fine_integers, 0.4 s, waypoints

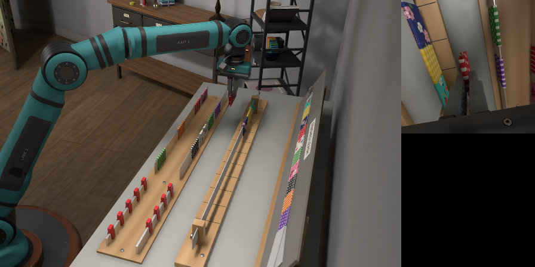R 508 722 122, 0 0 -100, -95 -33 0, 6. Camera 1203 -444 799, -49 69 -53, 81 59 2
50841,72236,12229,-25572,18213,73,564

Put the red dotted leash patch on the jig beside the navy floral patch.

61232,61077,11372,-25571,18225,-3,0
